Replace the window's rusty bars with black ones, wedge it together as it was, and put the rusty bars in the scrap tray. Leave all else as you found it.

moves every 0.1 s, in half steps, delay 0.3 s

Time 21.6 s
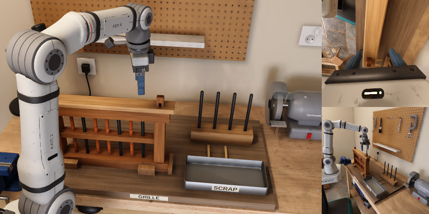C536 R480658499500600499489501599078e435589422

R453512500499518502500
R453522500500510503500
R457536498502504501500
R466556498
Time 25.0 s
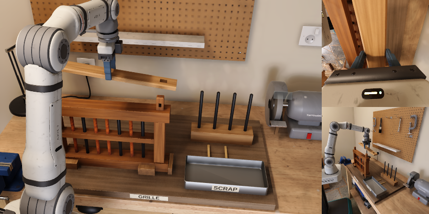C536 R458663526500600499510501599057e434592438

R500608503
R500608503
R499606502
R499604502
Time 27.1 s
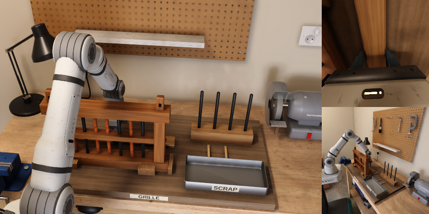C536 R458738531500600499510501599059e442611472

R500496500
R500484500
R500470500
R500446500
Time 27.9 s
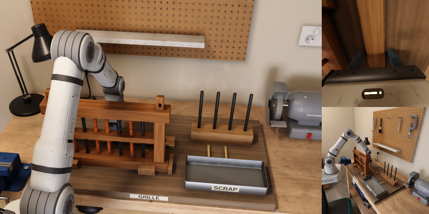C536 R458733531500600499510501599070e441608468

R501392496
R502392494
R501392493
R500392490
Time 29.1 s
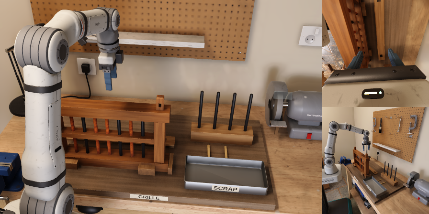C536 R458667520500600500510500599070e433591433

R494548454
R498556480
R499558494
R500548500
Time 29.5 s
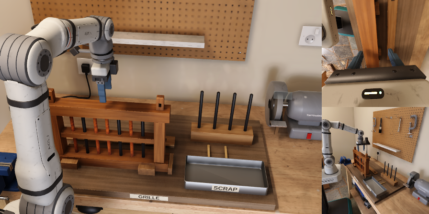C536 R455671500500600500510500599070e429588415

R500534500
R500518500
hold
hold
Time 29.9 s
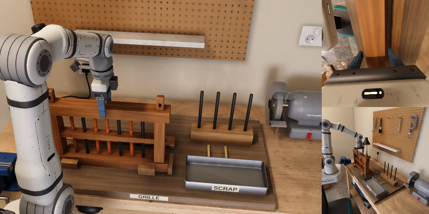C536 R455681499500600499510501599070e429588417

hold
R500500500500500500460
R500500500500500500460
R500500500500500500460
R500500500500500500460
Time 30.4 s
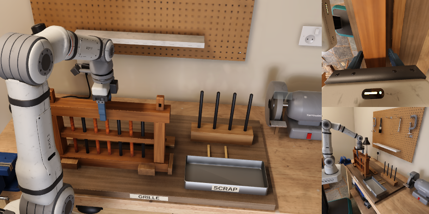C536 R455683499500600499510501599070e430588418

R500500500500500500460
R500500500500500500490
R500494500500500500490
R500482500500500500490
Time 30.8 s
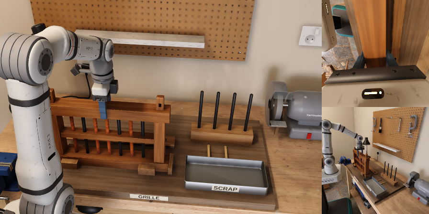C536 R455683499500600499510501599050e430588418

R500462500
R500440500
R500426500
R500418500
R500412503
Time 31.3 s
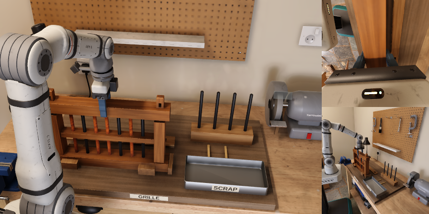C536 R455678499500600499510501599050e429588415

R501412508
R503430528
R506460559
R510490586
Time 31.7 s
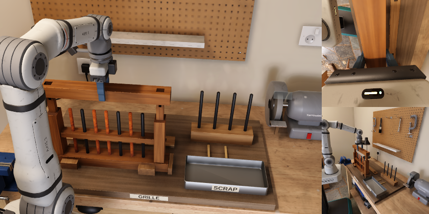C536 R455663499500600499510501599050e428588412

R511510603
R510532599
R507558586
R505582563
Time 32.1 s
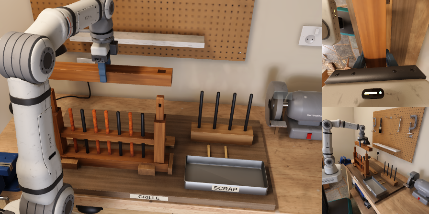C536 R456654513500600499510501599050e432589428

R503598541
R501606527
R501608524
R503608528
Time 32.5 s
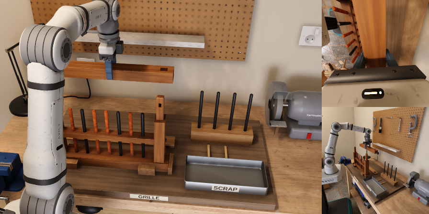C536 R458666529500600499510501599050e435593441

R503604534
R503600541
R503600547
R505598551
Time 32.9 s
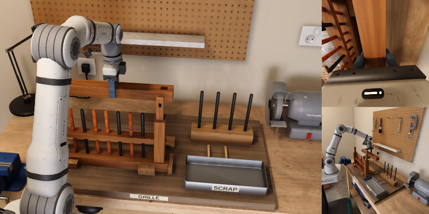C536 R459689535500600499510501599050e437598452

R506598549
R504596539
R501594527
R501578514
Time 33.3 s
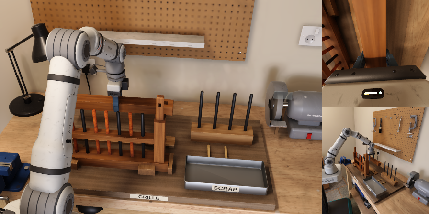C536 R460712546500600499510501599050e440608468

R502552504
R501530498
R500520497
R498512499
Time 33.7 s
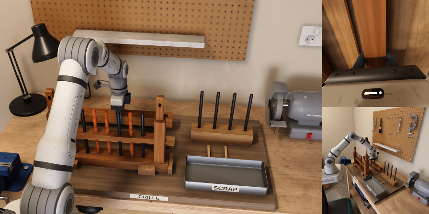C536 R460734553500600499510501599050e443620481

hold
hold
R500502500500500500512
hold
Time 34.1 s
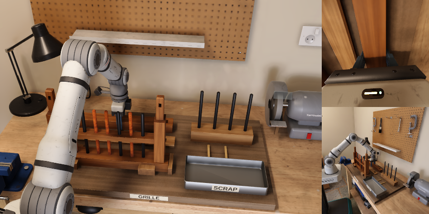C536 R460738552500600499510501599050e443621482

hold
hold
hold
hold
R500492500
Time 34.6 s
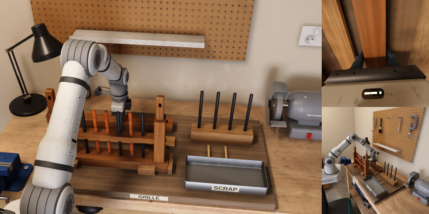C536 R460738553500600499510501599062e443622483

R500480500
R498458499
R500432497
R501426498
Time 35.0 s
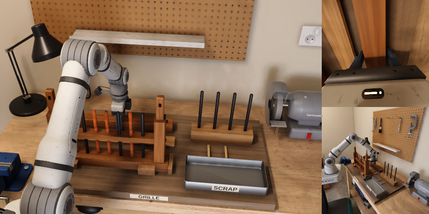C536 R460737553500600499510501599062e443621482

R501436498500498500500
R500448497501492498500
R499450492504484498500
R500444484505474497500
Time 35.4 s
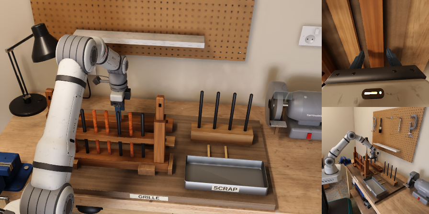C536 R460724552500600500510500599062e442616477

R502436481505468494500
R502430481506466492500
R501426480508464494500
R499426479508464494500
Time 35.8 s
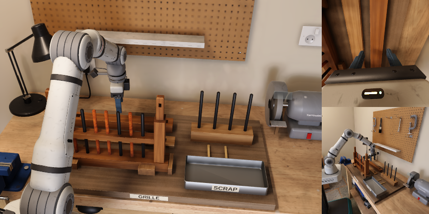C536 R461712550502600503495497600062e441610471

R501428480506464492500
R498432480506464492500
R497434479508464494500
R495438475508464494500
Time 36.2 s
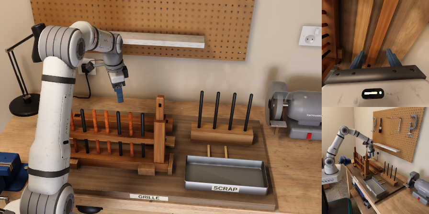C536 R461696546506599510468493595062e438602459

R490444474507464495500
R486452473505464494500
R483458470506466492500
R480462465508466494464
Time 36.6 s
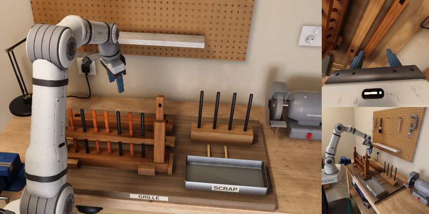C536 R459681540507598518440489580062e435594444

R476466462508464494500
R472472461508464494500
R469480459507464495500
R464486455505464494500
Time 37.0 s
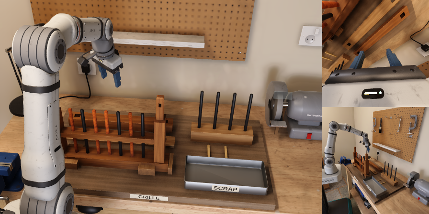C536 R455673533506597525421489560058e432590431

R461494453506464492500
R455500450508464494500
R452506448508464494500
R452508445507464495500
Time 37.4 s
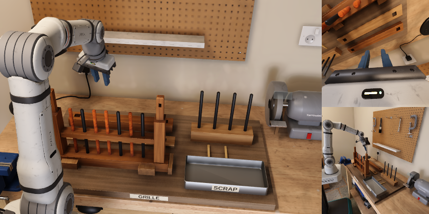C536 R447670523503595532407491536026e428588418

R451510444507464495500
R451512446508466494500
R451512446505466494500
R459510456505468494500
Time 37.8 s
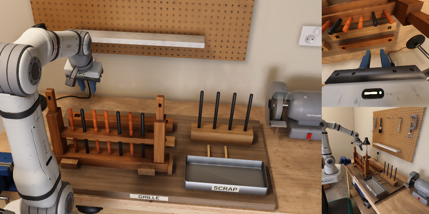C536 R438671513499593537401494512026e427588407

R472508471505474497500
R481512482504482498500
R485520487501490498500
R485528493
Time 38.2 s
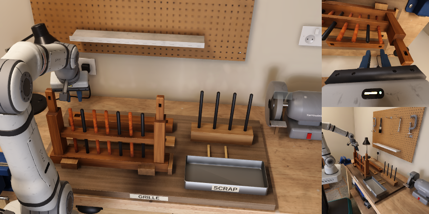C536 R428674503493591541401499485026e426589392

R489540504500498500500
R494544511
R495538512
R498524506
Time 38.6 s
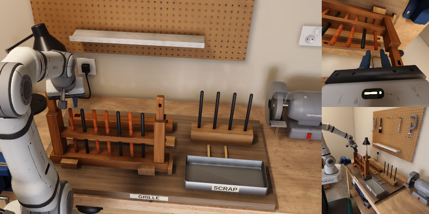C536 R425680501492591542402500481026e426589393

hold
hold
hold
hold
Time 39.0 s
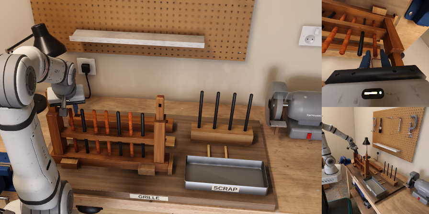C536 R424686503492591541402500480026e427588397

R500500500500500500474
hold
hold
hold
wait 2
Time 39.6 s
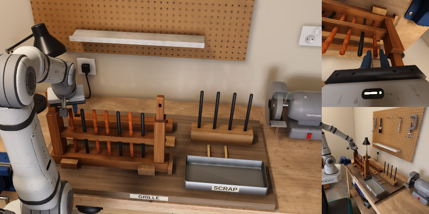C536 R424686503492591541402500480013e427588397

R500498500
R500486500
R500470500
R500444500
R500418500
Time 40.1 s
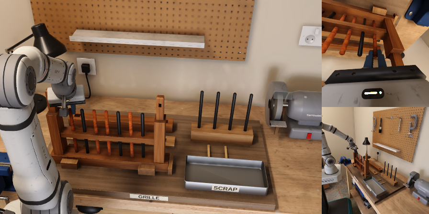C536 R424686503492591541402500480011e427588397

R500398500
R500392500
R501398498
R501412496
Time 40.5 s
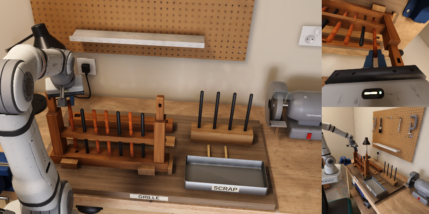C536 R424671503492591541402500480011e426589390

R502440488500502500500
R504470480499506502500
R508490465497514503500
R515498450496520505500
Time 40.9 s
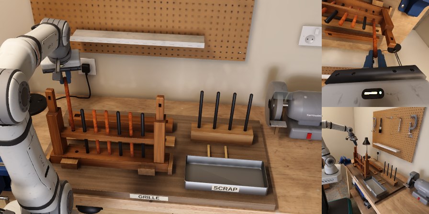C536 R424651502492591541402500481011e426590385

R528502440495522503500
R538506441493522505500
R536506460495520503500
R532504477497518503500
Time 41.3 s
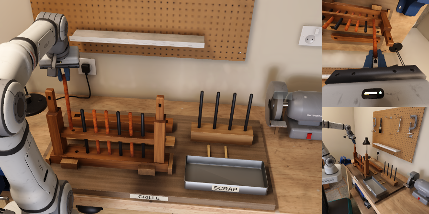C536 R427649493494591540400497492011e425593376

R541504487495520503500
R559506489493526505500
R581508489492532506500
R600508486491534508500
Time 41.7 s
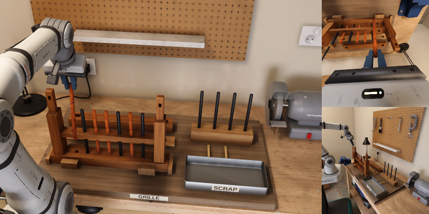C536 R433650486497593538400494505011e422595372

R607510487491536508500
R608510485492538506500
R608510485491538505500
R608510485491536505500
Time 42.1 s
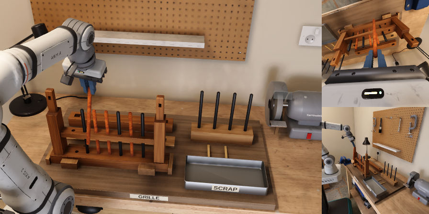C536 R453652482499595532405489531011e413592382

R607510487491536508500
R608510485491538508500
R608510485491538505500
R605510486491536505500
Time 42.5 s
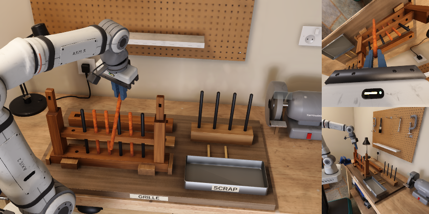C536 R476654479502597526418487556011e415589396

R601512487491536508500
R595514488491536508500
R580514491492534506500
R565516494493530505500
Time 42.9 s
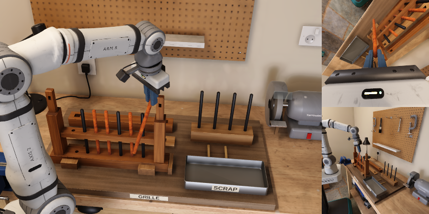C536 R498657475503598518437487577011e427588409

R562522494493526505500
R568532493493524505500
R578546497493528505500
R582558498492534506500
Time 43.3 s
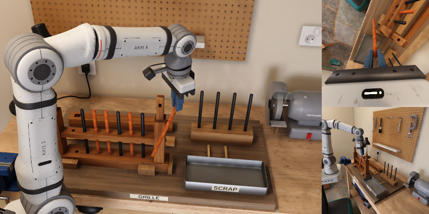C536 R513660473501599513456489589011e436588415

R582568498491536508500
R578570500491536508500
R570564500492534506500
R558556501493530505500
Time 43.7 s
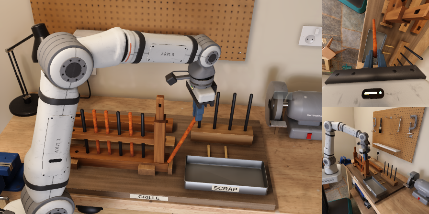C536 R529669472499600507477493597011e452592423

R540540499495522503500
R521528499496516502500
R513534500499508502500
R516548500
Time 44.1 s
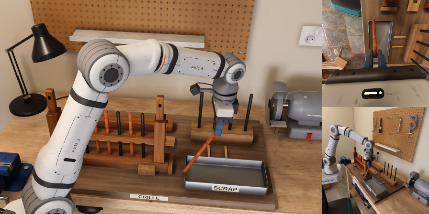C536 R546685472494600501505499600011e471601432

R533556498
R548556495
R565562494
R573576493
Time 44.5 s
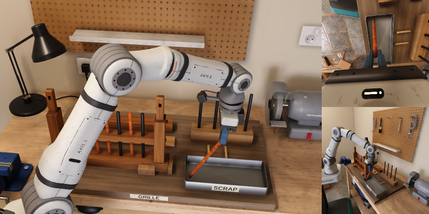C536 R550694472494600501510500599011e477605434

R573586493
R565592494
R551598495
R539600496
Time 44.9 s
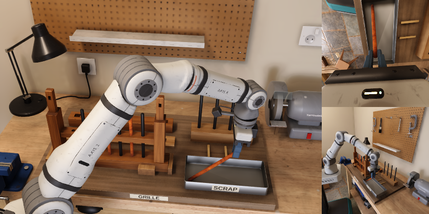C536 R562706471492600501510500599012e488613436

R525584498
R514564499
R506544499
R503530500
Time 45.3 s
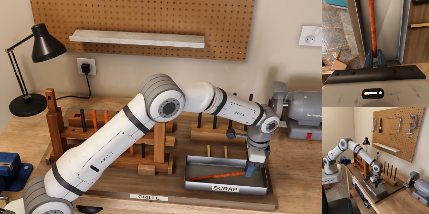C536 R575729469492600501510500599011e503630440

R500514500
hold
R500498500
hold
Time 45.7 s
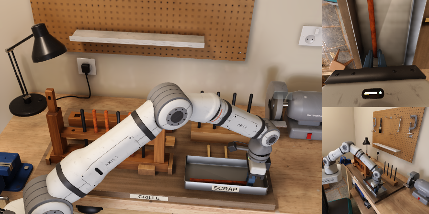C536 R576738469493600501510500599011e505633440

R500500500500500500510
R500500500500500500507
hold
R500498500
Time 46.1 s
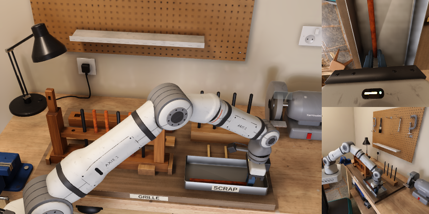C536 R576738469493600501510500600011e505633440

R500496500
R500486500
R500472500
R500456500
